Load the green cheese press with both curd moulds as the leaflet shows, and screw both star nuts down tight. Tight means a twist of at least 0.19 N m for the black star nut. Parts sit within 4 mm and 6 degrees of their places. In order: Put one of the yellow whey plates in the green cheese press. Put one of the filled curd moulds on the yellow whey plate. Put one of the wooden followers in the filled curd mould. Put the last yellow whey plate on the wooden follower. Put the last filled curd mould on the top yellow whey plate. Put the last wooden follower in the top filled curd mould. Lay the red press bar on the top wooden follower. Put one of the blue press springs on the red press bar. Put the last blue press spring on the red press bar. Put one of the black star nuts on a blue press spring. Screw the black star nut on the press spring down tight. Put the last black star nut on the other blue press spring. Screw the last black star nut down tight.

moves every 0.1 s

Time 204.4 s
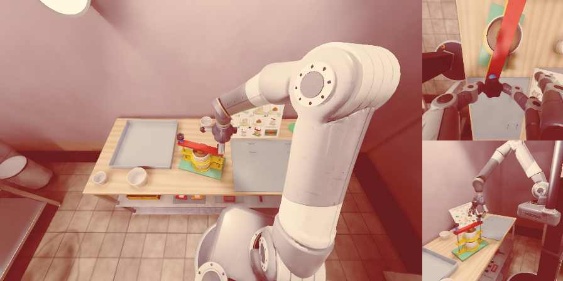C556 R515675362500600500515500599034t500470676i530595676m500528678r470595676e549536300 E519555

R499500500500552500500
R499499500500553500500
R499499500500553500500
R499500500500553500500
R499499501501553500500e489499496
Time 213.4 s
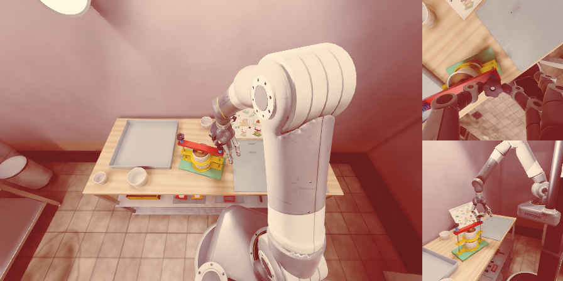C556 R515675362500600500569500428034t500470675i530595676m500528677r470594676e532535295 E519555

R500500501500519500500
R500500501500518500500
R500500501500519500500
R500500501500518500500
R501500501500516500500
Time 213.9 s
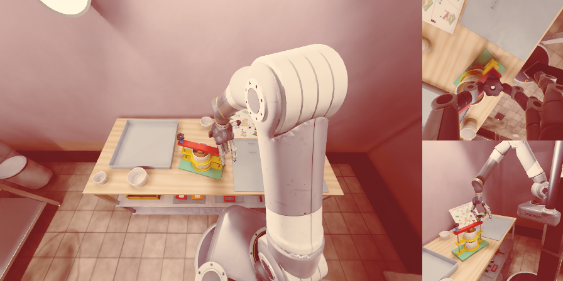C556 R515675362500600500541500409034t500471675i530595676m500528677r470594676e529535295 E519555

R503500501500510500500
hold
hold
R501500500500500500500
hold
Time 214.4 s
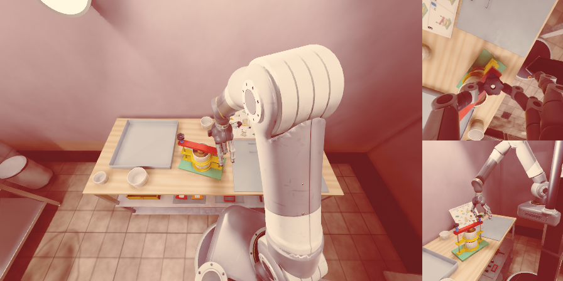C556 R514675362500600500534500406033t500471675i530595676m500528677r470594676e528536294 E519555

hold
hold
R500500500500500500500
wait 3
Rt500519493m500469487
Rt500509497m500484495
Rt500499500m500500501
Rt500498500m500501500
Rt500497500m500503500
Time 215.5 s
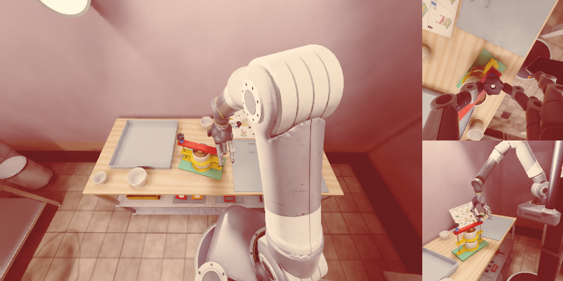C556 R514675362500600500534499406037t500469675i530595676m500530678r470594676e528536294 E519555

Rt500497500m500503500
Rt500494500i500510495m500506500r500510495
Rt500494500i500520489r500516491
Rt500495501i500518490r500522488
Ri500515490m500502500r500516490
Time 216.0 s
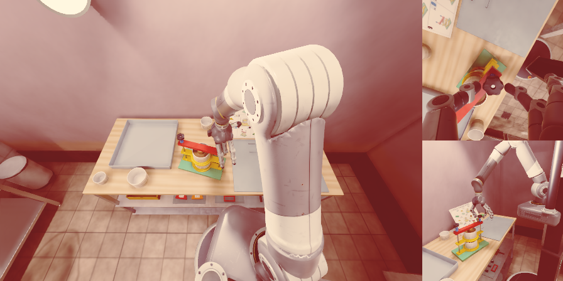C556 R514675362500600500534500406050t500463675i530612666m500536678r470613666e528536294 E519555

Ri500512492r500512491
R502495500501501500500t500491500i500510493m500509500r500508493
R504487500t500483500i500507495m500517500r500507494
R504476498500500500500t500475500m500524500r500505496
R503466495500497500500t500477500i500501499m500522500
